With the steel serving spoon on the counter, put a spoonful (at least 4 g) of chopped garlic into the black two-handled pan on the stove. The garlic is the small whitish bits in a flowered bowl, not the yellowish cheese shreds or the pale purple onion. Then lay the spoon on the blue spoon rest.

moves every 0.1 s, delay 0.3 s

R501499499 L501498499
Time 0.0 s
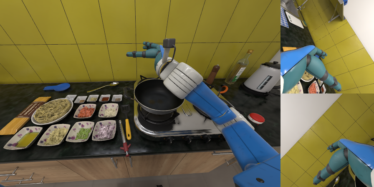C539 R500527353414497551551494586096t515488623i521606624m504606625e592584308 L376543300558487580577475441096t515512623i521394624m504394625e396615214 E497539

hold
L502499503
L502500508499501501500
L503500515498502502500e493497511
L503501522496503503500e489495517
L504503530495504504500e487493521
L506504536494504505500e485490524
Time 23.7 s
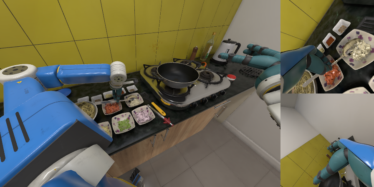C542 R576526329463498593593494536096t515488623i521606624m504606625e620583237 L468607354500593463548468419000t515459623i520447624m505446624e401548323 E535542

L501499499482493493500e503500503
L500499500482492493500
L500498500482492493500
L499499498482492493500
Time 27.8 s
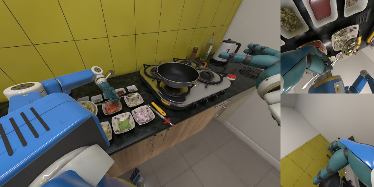C542 R576526328463498593593494536096t515488623i521606624m504606625e620583237 L469598353572482433498403523000t517458623i522447625m503446624e397564317 E535542

L518451491498490486500t504471485e490520482
L521448492499489488500e494535482
L525449496500489493500e501534490
L529450499501490498500e507527500
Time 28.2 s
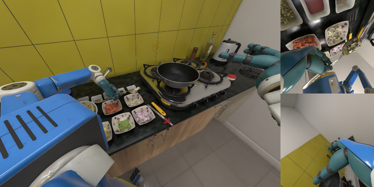C542 R576526328463498593593494536096t515488623i521606624m504606625e620583237 L475583351575469441481405525000t516458623i522447625m503446624e393565312 E535542

L532452500502491501500e513520510
L535454501502491502500e512504515
L541465505502493503500e513489522
L547477509502496504500
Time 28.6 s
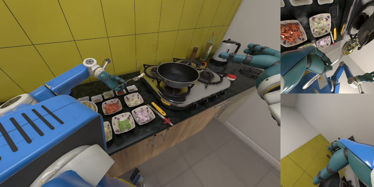C542 R576526329464498593593494536096t515488623i521606624m504606625e621583237 L486564351581466452473406520000t516458623i522447625m503446624e395575311 E535542

L552488513502498504500
L553495516502499504500
L554498517502500505500
L554499517502501506500
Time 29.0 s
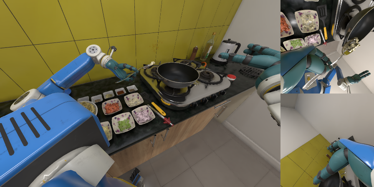C542 R576526329464498593593494536096t515488623i521606624m504606625e621583237 L501555354585471456476404516000t516458623i522447625m503446624e402570322 E535542

L550500516502502509500
L544502516503504512500t503471485i497521489
L532503515504505516500
L522504513504507518500
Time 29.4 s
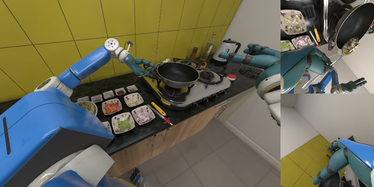C542 R576526328464498593593494536096t515488623i521606624m504606625e620583237 L524555362586479454484402515000t516458623i522447625m503446624e418567336 E535542

L516504512504507519500
L514504511503508519500e544477517
L515504511504508519500e547476515
L516504511504508519500e548477511
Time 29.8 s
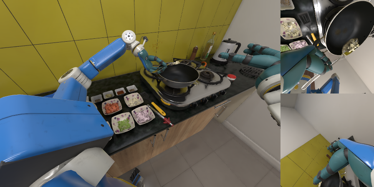C542 R576526328464498593593494536096t515488623i521606624m504606625e620583237 L534557367584501446508401511000t516458623i521447625m503446624e435560345 E535542

L516504510505508519500e549476509
L513503508506508519500e545470504
L509501503508509517500e538466502
L506499500509509516500e531466498
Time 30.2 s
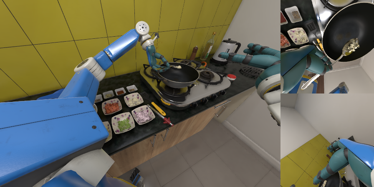C542 R576526328464498593593494536096t515488623i521606624m504606625e620583237 L539561372574524437534406504000t516458623i521447625m503446624e453552350 E535542

L503498499510510515500e528468496
L503499499511510515500e528470494
L503499498511510515500e527470492
L504499498511510515500e530471491
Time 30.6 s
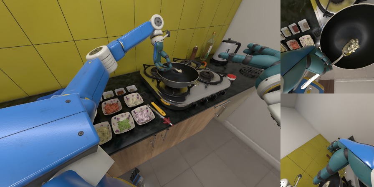C542 R576526328464498593593494536096t515488623i521606624m504606625e620583237 L541562374560543433552415491000t516458623i521447625m503446624e466538349 E535542

L504498498511510515500e529472488
L504499498511510516500e532474486
L504499497511510515500e532476486
L504499498511510515500e531481484
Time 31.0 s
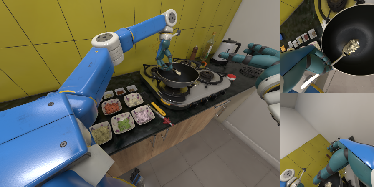C542 R576526328464498593593494536096t515488623i521606624m504606625e620583237 L542563374537565434566432469000t516458623i521447625m503446624e476527346 E535542

L504499498512510515500e530485485
L503500498511510515500e529488485
L503500497511510515500
L503500497512511515500e525492486
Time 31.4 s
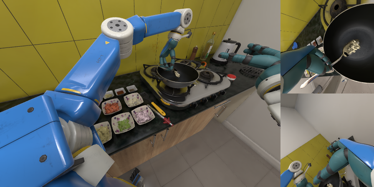C542 R576526328464497593593494536096t515488623i521606624m504606625e620583237 L542564374516578440573449454000t515458623i521447625m503446624e487518340 E535542

L504499496512511514500e523490484
L503498496512511514500e521490484
L502497495512511513500e518492487
L502498496512511514500e516496488
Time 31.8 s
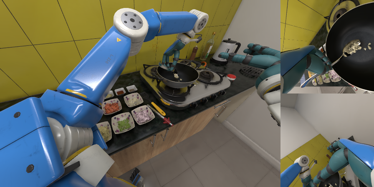C542 R576526328464497593593494536096t515488623i521606624m504606625e620583237 L543565374491587452573473437000t515458623i521447625m503446624e496514335 E535542

L502499496512511513500e515497490
L502499496512511513500e515497489
L502499496512511513500e513497489
L502499496512511514500e514498488
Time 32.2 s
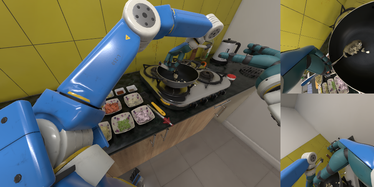C542 R576526328464497593593494536096t515488623i521606624m504606625e620583237 L544565373466589471564500423000t515458623i521447625m503445624e502511330 E535542

L502499496511511513500
L501500496510510512500
L500499497509508509500t503471486i498521489m501507497
L499499498506505507500
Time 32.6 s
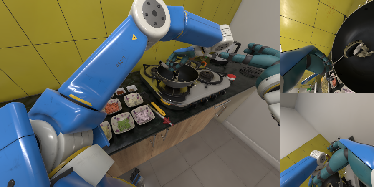C542 R576526328464497593593494536096t515488623i521606624m504606625e620583237 L544565373449585489552520417000t515458623i521448624m503445624e506510325 E535542

L499499498503503503500
hold
hold
L498498500
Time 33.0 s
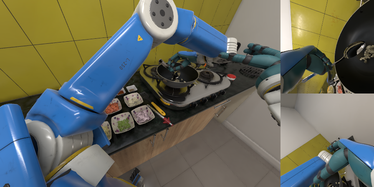C542 R576526328463497593593494536096t515488623i521606624m504606625e620583237 L544565373438579503540535415000t514459624i521448624m503445624e508509323 E535542

hold
Lt505471485m501508496
hold
L497499500
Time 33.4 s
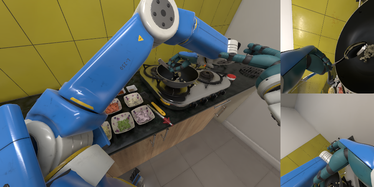C542 R576526328463497593593494536096t515488623i521606624m504606625e620583237 L544565373438579504539535415000t514459624i521448624m503444624e508509323 E535542

hold
L497499500
hold
hold
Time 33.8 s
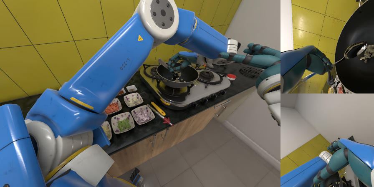C542 R576526328463497593593494536096t515488623i521606624m504606625e620583237 L544565373439579504539535415000t514459624i521448624m504444624e508509324 E535542

hold
hold
hold
L496493499501500497500
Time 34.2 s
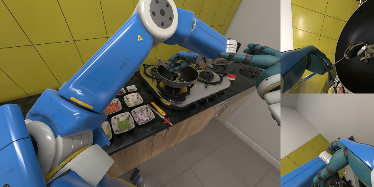C542 R576526328463497593593494536096t515488623i521606624m504606625e620583237 L544565373439579504539535415000t514459624i521448624m504444624e507509324 E535542

L492486499501499494500
L486476498502499488500
L481469497502499484500e464470501
L477463497503499481500t506471485m501509496
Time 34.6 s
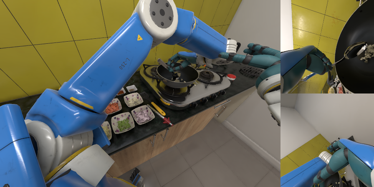C542 R576526328463497593593494536096t515488623i521606624m504606625e619583237 L543564373440580504540534415000t514459624i521448624m504444624e505506324 E535542

L475461497503499480500
L469465496502499481500
L461471495501499484500
L451485493499499489500
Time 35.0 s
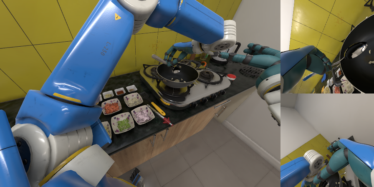C542 R576526328463497593593494536096t515488623i521606624m504606625e620583237 L536551372461592507549527417000t514459624i521448624m504445624e488494324 E535542

L445497492e441493500
L442504491498500498500e442498499
L441506491498501499500e442503497
L442506491497501499500
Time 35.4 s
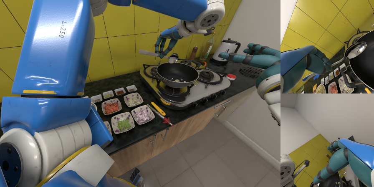C542 R576526328463497593593494536096t515488623i521606624m504606625e620583237 L520545370477597507553518417000t514459624i521448624m504445624e464488324 E535542

L441505491497500499500
L441505491497500499500
L442505490498500499500
L442505490498500499500
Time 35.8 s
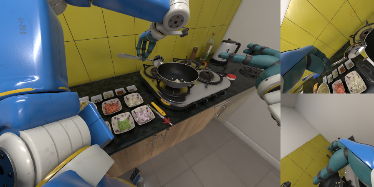C542 R576526328463497593593494536096t515488623i521606624m504606625e620583237 L497548367479598504552515416000t514459624i521448624m504445624e439492323 E535542

L442506490498500499500
L444511491498501500500
L451518492498502501500
L470533496500503502500t507471485m500509495
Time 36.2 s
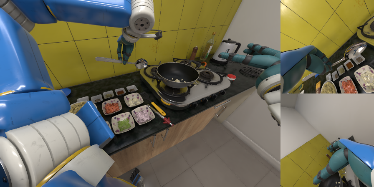C542 R576526328463498593593494536096t515488623i521606624m504606625e620583237 L477550364481598502552511416000t514459624i521448624m504445624e415505319 E535542

L491547499502504504500
L505556501503504505500
L509557501503505505500e509499511
L508554501503505504500e512499514
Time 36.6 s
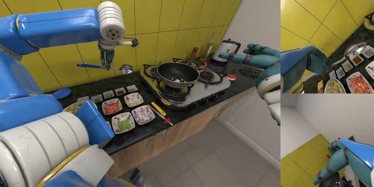C542 R576526329463498593593494536096t515488623i521606624m504606625e621583237 L461563362480598502549512413000t514459624i521448624m503445624e404522316 E535542

L506551500503505503500e515500516
L504539500503504502500
L503527499
L502512499501501500500
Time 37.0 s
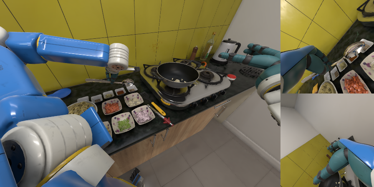C542 R576526329464498593593494536096t515488623i521606624m504606625e620583237 L463583363474596506543517411000t515459624i521448624m503445624e407521321 E535542

hold
hold
hold
hold
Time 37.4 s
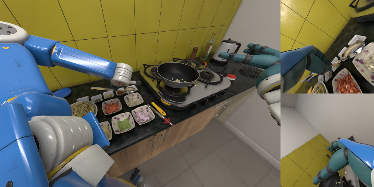C542 R576526329464498593593494536096t515488623i521606624m504606625e620583237 L464593363472596509540520410000t515459624i521448624m503445624e410521324 E535542

hold
L502497498501500500500
hold
hold
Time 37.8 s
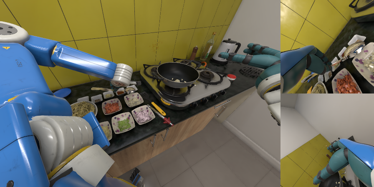C542 R576526329463498593593494536096t515488623i521606624m504606625e620583237 L464593363473596509540520410000t515459624i521448624m503445624e410521324 E535542

hold
L500503499
L500508499499500499500
L500517499498501499500
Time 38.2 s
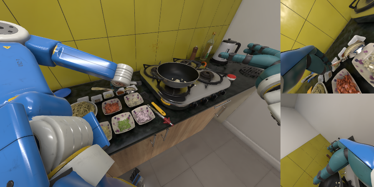C542 R576526329463498593593494536096t515488623i521606624m504606625e620583237 L465593363473596509540520411000t515459624i521448624m503445624e411520324 E535542

L500522499497501498500
L500524499495500498500
L501521498493499496500e502507505
L502515497490497495500e497507502
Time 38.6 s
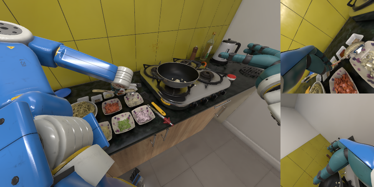C542 R576526329464498593593494536096t515488623i521606624m504606625e620583237 L465600363474596506539517410000t515459624i521448624m503445624e412521326 E535542

L501509495487495493500
L502503494485494492500
L502500493483493492500
L502499491483492492500
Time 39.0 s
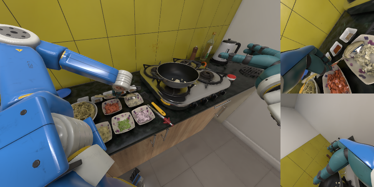C542 R576526329463498593593494536096t515488623i521606624m504606625e620583237 L465607362481598490545500410000t515459624i521448624m503445624e412523327 E535542

L503500489483492492500
L505500486483493492500
L506500486483494493500
L507500488484494494500
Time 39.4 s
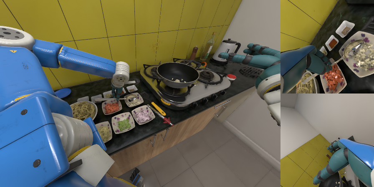C542 R576526329463498593593494536096t515488623i521606624m504606625e620583237 L466607358492595470551478417000t515459624i521448624m503445624e410524325 E535542

L507499491485493495500
L505499495484493494500
L503499498483493494500
L500500500482492493500
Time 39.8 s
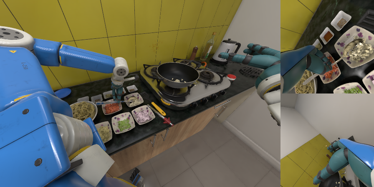C542 R576526329463498593593494536096t515488623i521606624m504606625e620583237 L470607353505585447556454431000t515459624i521448624m503445624e411524326 E535542

L500499500482492493500
L498500500482492493500
L498500499483492493500
L497501499483492493500
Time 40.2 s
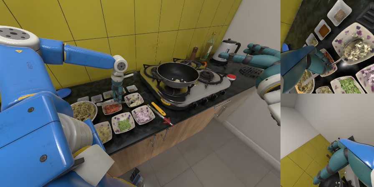C542 R576526329464498593593494536096t515488623i521606624m504606625e620583237 L471607353519568430557434451000t515459624i521448624m503445624e412524327 E535542

L497501498483492493500
L496502498483492493500
L496503497483492492500
L496503497483491492500
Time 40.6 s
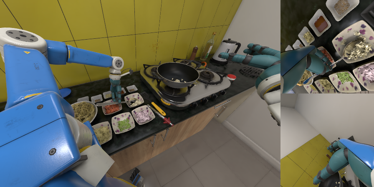C542 R576526328463498593593494536096t515488623i521606624m504606625e620583237 L470607352532551420554421472000t515459624i521448624m503445624e414526330 E535542

L496502497483492492500
L495499498484492490500
L495495499486493487500
L495491500488493485500
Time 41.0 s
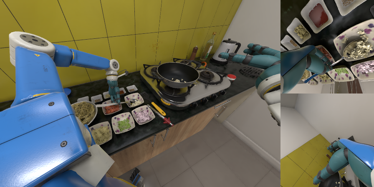C542 R576526328463498593593494536096t515488623i521606624m504606625e620583237 L469608352547524415545411500000t515459624i521448624m503445624e416530332 E535542

L495489500489493485500
L498488500490492485500
L502489500491490485500
L503491500493491487500
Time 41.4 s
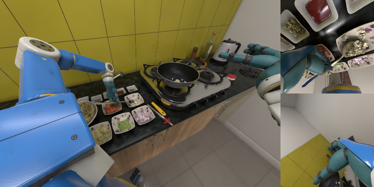C542 R576526328463498593593494536096t515488623i521606624m504606625e620583237 L467604352558499418526406519000t515459624i521448624m503446623e416533333 E535542

L503493500495492490500t505470484m501506497e493510497
L504494499496494492500e487517493
L503494499497494493500e482523490
L502494499497494494500e484523491
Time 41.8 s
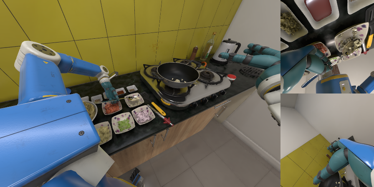C542 R576526328463498593593494536096t515488623i521606624m504606625e620583237 L469601353564483425509405529000t515459624i521448624m503446623e414536332 E535542

L500494499498495495500e487519492
Le493511495
hold
hold
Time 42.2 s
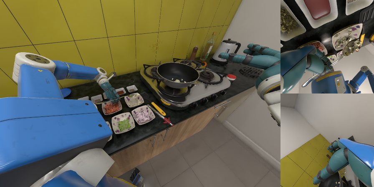C542 R576526328463498593593494536096t515488623i521606624m504606625e621583237 L470599354568474431499406534000t515459624i521448624m504446624e408544329 E535542

L501498499
hold
hold
hold
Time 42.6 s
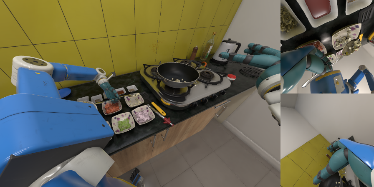C542 R576526328463498593593494536096t515488623i521606624m504606625e620583237 L470599354568474432498406534000t515459624i521448625m504446624e407545328 E535542

hold
hold
hold
L501496497500498497500e495508497
